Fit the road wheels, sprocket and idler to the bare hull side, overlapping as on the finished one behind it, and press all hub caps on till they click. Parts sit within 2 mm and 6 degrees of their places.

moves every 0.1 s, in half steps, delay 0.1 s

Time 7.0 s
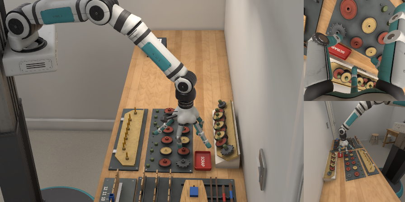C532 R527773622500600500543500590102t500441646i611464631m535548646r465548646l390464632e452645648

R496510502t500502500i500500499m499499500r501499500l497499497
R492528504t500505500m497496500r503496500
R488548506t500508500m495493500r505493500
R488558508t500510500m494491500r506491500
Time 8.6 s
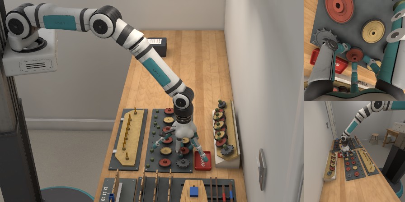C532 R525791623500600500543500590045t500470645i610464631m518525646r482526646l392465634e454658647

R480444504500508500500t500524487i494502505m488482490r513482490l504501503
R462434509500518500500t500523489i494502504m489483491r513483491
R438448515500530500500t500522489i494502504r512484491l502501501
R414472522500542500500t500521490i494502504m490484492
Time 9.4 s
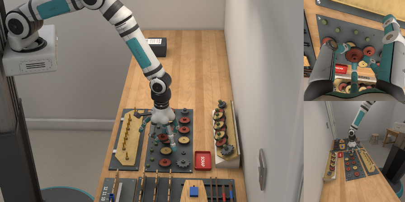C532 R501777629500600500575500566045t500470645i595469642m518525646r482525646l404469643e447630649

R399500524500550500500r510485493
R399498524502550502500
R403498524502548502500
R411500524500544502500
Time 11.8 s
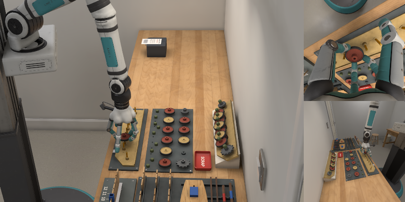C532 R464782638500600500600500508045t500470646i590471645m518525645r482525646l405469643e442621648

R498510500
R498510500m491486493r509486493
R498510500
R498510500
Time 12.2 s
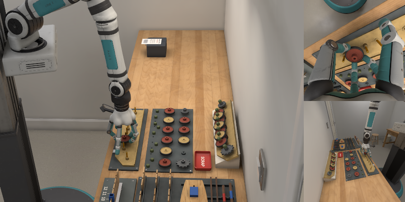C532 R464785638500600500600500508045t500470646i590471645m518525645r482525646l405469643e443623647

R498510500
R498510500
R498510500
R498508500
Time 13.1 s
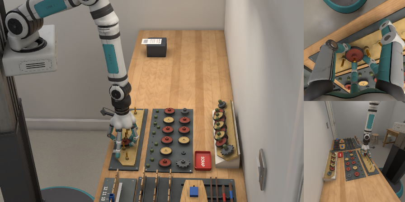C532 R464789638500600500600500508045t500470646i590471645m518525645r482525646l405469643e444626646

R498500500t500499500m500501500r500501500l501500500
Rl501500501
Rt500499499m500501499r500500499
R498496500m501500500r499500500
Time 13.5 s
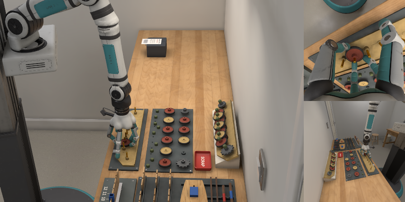C532 R464789638500600500600500508049t500468646i590471645m519527646r481527646l405469643e444627646

R498482500t500497500i504499498m502502500r498502500l498500499
R500466498500502500500t500492500i510497495m505506500r495506500l492498495
R510448492500510500500t500489500i516495491m507509500r494509500l491497494
R524440479500524500500t500491501i515495490m505508501l488496491
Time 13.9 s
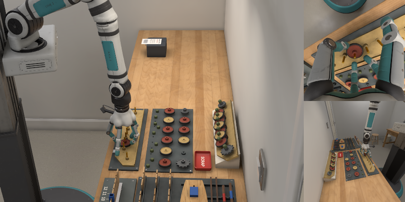C532 R464784638500600500600500507058t500463646i595469642m522530646r478530646l401468640e443623647

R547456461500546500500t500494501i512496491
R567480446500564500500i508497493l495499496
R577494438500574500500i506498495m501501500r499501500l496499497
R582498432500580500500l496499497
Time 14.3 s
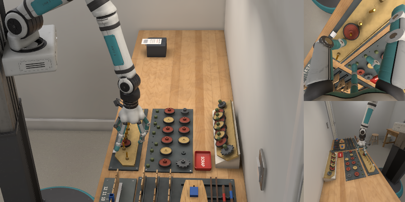C532 R476777629500600500595500469073t500455647i610464632m526536647r474536646l392465634e440619646

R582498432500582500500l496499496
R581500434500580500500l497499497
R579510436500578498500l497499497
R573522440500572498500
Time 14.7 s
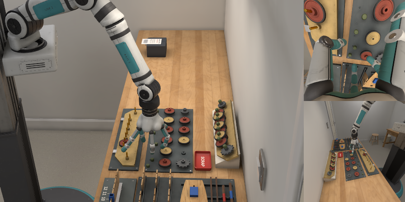C532 R494777614499600500561501420074t500455647i613463629m526537647r474536646l390465632e443628641

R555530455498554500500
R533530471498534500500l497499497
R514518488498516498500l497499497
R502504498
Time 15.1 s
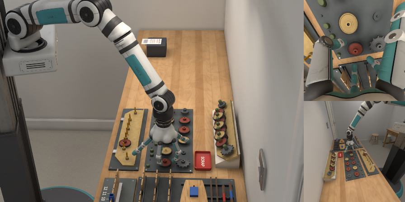C532 R505783605499600500529501404074t500455647i613463629m527537647r474536646l389464631e447642637

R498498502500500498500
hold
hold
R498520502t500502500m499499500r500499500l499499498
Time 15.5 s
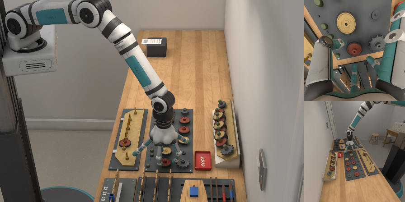C532 R505784605500600500528500404074t500455647i613463629m527537647r474536646l389464631e447643636

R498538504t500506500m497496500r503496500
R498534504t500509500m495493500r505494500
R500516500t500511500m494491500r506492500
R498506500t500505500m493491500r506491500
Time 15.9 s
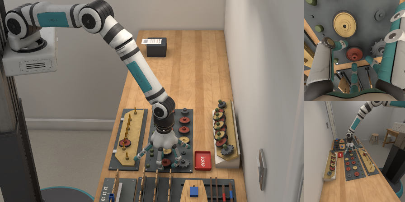C532 R505790606500600500528500404065t500460647i613463629m524533647r476533646l391464633e448648636

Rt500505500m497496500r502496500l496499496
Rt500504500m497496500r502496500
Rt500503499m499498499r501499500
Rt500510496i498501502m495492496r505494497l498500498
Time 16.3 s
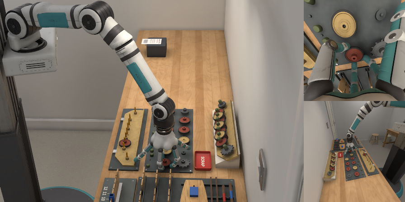C532 R505791606500600500528500404049t500468647i613463629m519526647r480526646l391464633e448649636

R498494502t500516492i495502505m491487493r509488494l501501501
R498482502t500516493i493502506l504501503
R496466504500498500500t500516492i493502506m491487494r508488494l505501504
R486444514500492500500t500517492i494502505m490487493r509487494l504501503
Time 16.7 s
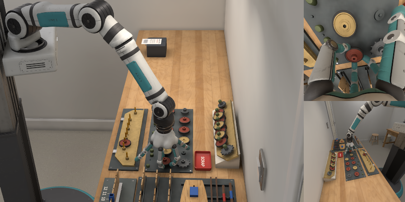C532 R505788606500600500528500404045t500470646i607465634m518525646r482525646l396466637e448648636

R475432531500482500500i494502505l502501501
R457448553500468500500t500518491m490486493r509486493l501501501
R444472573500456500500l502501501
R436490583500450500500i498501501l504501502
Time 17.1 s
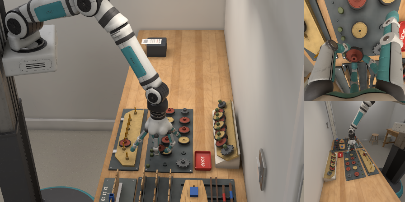C532 R498778614500600500545500411045t500470646i601467639m518525646r482525646l399467639e445634639

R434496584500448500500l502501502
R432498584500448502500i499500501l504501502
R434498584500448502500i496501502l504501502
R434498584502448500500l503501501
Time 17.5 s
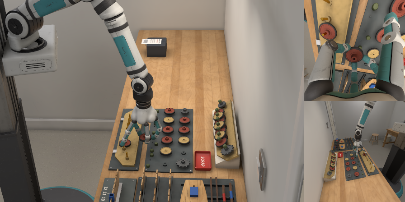C532 R486777630500600500573500431045t500470645i600468640m518525646r482525646l402468641e443623647

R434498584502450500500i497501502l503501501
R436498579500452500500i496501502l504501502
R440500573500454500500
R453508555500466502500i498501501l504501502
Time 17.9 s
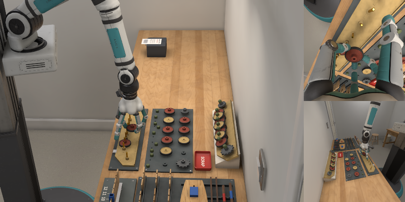C532 R471777650500600500595500468045t500470645i595469643m518525646r482525646l408470644e442617656

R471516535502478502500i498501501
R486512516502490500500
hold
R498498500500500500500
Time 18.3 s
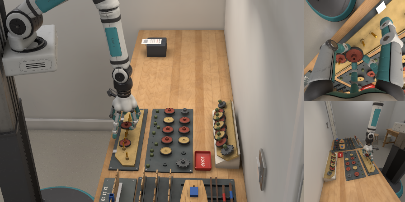C532 R466779657500600500598500482045t500470645i592470644m518525646r482525646l411471645e444617661

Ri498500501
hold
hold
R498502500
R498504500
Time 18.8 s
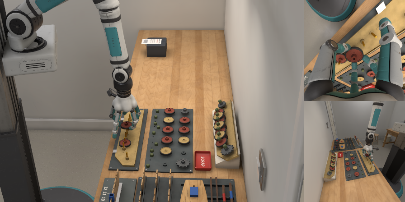C532 R465779657500600500598500482045t500470645i590470645m518525646r482525646l411471645e444617661

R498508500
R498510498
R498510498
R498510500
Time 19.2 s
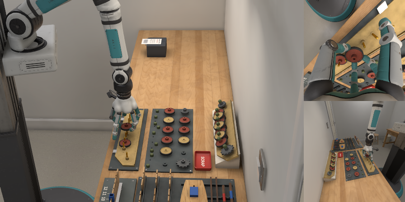C532 R465781657500600500598500481045t500470645i590470645m518525646r482525646l411471645e445619661

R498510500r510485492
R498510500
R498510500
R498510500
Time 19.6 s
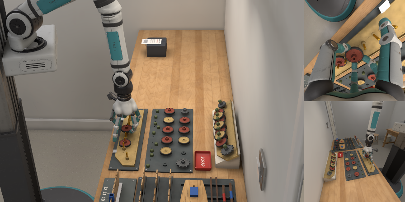C532 R465784657500600500598500481045t500470645i590470645m518525646r482525646l411471645e446621661

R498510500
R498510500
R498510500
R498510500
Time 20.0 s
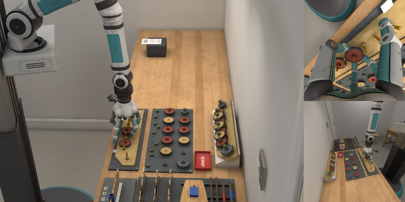C532 R465786657500600500598500481045t500470645i590470645m518525646r482525646l411471645e447623660

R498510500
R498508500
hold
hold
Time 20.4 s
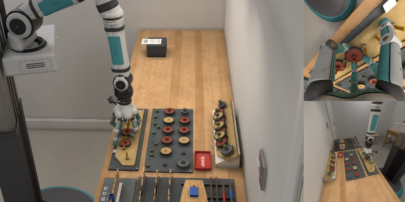C532 R465789657500600500598500481045t500470645i590470645m518525646r482525646l411471645e448626660

hold
Rt500510496m494492496r506491496
R498500498t500501500m499499500r501499500
Rt500499500m500501500r500501500
Rm500501500r500501500
Rt500500499m500500499r499500499
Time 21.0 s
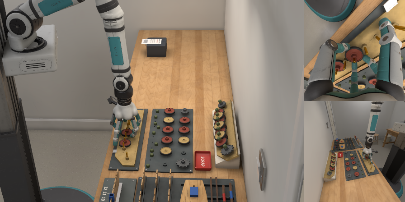C532 R465789657500600500598500481048t500468646i590470645m519527646r481527646l411471645e448626660

R498496500t500499500m501500500r499500500
R498484500t500496500m503503500r497503500
R500466500t500490500i511497494m506508500r494508500l488496494
R508448502t500488500i513496492m507509500r494509500l485495491
R522440503500498500500i513496492m505507500l483495488
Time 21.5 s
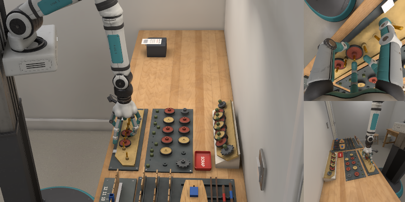C532 R465785657500600500598500481057t500464646i592470644m521529646r478530646l408470644e447623660

R546456505500496500500t500496501i510497493r498503501l490497492
R568480508500494500500i509497493l491497492
R584494510500494500500l493498494
R590498512500494500500
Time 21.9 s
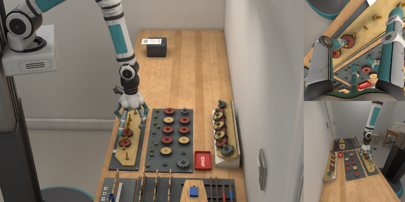C532 R473777658500600500599500483073t500455646i606465635m526536646r474536646l396466637e444617663

R592498512500494500500i504499496l496499497
R590500512500494500500
R586510510500494500500l496499497
R580522508502494498500i504499496l496498496
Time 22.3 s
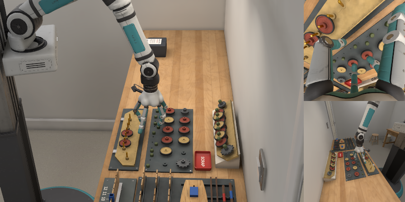C532 R495777661499600500599501489073t500455647i610464632m526536646r474536647l392465633e448624667

R560530507i503499498
R538530505500498498500l497499497
R516518502i502499497l497499497
R504504500i502499498
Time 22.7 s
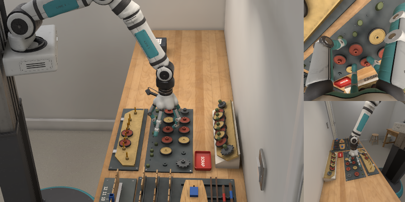C532 R509783662499600500600501492073t500455647i611464631m526536646r474536647l390464632e454635668

Rl497499497
hold
R498504500t500502500m499499501r501498500
R498522500t500506500m497496501r503495500
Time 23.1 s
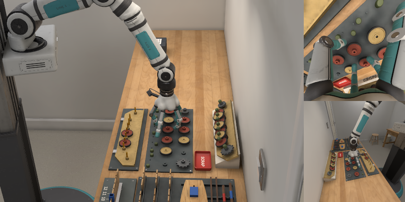C532 R510783662500600500600500492073t500455647i613463628m526536646r474536647l389464631e454635668

R498538500t500509500m495494500r505493500
R500532498t500511500m494492500r507491500
R498518498t500506500m493491500r503496500
R498506500t500506500m497495500r503495500
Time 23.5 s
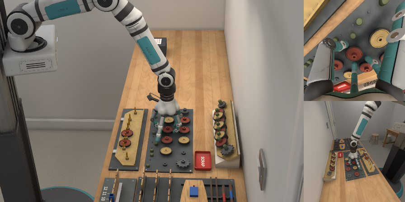C532 R510790663500600500600500492058t500464647i613463629m522531647r478530647l389464631e456641668

Rt500501500r501499500
Rt500510496i497501503m496494497r506492497l500500499
Rt500517492i494502505m491488493r510487493l503501502
Rt500519491i494502505m490487492r511485492l506502505
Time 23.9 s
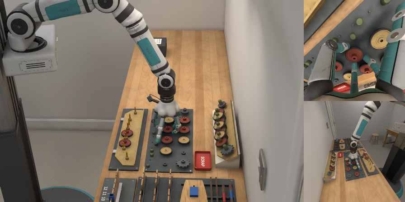C532 R510791663500600500600500492049t500468647i613463629m519526647r481527647l389464631e456642668

R498496498t500517492i494502505m491488494r510486493l506502505
R498482498i494502505l504501503
R494466500t500518492i494502505m490488494r511486493
R478444507i494502504l501501501
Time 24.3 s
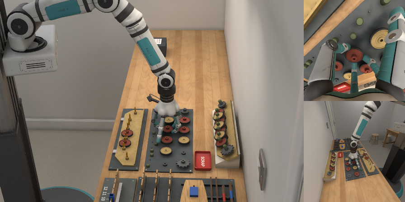C532 R510789662500600500600500492046t500470646i606465635m519525646r481526646l398467639e455640668

R456434511500502500500i494502504
R428448520500506500500i494502504
R407472526500508500500t500517492i493502504m490489494
R395488530500508502500
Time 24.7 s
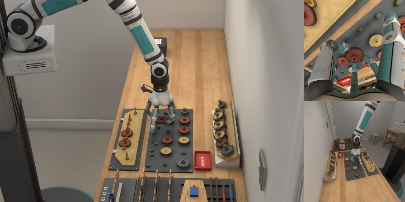C532 R501778665500600500599500490046t500470646i598468640m519525646r482526646l400468640e450627669

R393496530500506502500
R395500528500506500500i497501502r510486493l501500500
R401502526500506500500i497501502
R424508520500506502500
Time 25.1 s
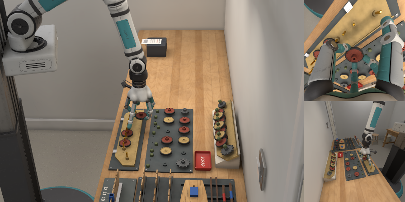C532 R478777671500600500599500485046t500470646i593469644m519525646r482526646l400468640e445618673

R452516511i499501500l504501502
R478514505l505502503
R494504500502500500500l506502503
Ri499500500l505501502
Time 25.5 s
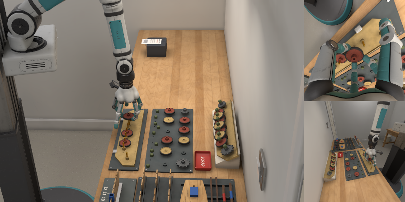C532 R467779675500600500598500482046t500470646i590471645m518525646r481526646l404469642e445617675

hold
Rm490490495l504501502
R498500500
R496504500
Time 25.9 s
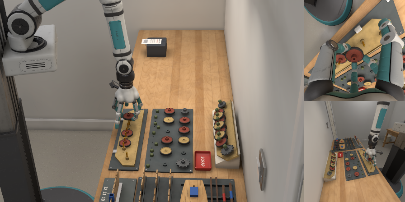C532 R467779675500600500598500482046t500470646i589471645m518525646r481526646l410470644e445617675

R496506500
R498508498
R498510498
R498510498
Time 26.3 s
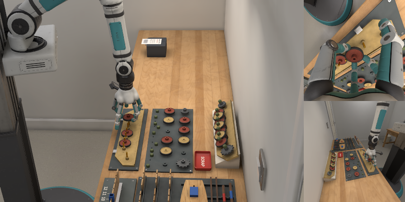C532 R467781675500600500598500482046t500470646i589471645m518525646r481526646l411471645e446619675

R498510500
R498510500
R498510500
R498510498t500516493r511486493
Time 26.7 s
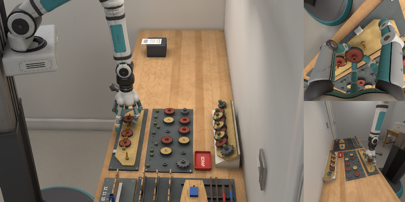C532 R467784675500600500598500482046t500470646i589471645m518525646r481526646l411471645e447621675

R498510498
R498510500
R498510500
R498510498
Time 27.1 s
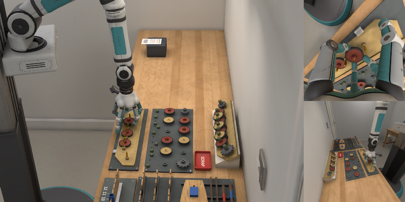C532 R467786675500600500598500482046t500470646i589471645m518526646r481526646l411471645e449623675

R498510498
R498510500
hold
Rt500515494m490490495
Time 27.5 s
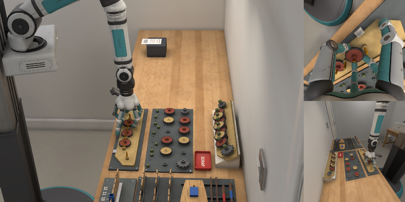C532 R467789675500600500598500482046t500471646i589471645m518526646r481526646l411471645e450625675

hold
hold
R498500498t500510496m493493497r508490496
Rt500503499m498498499r502497499
Rt500499500m500501500r500501500
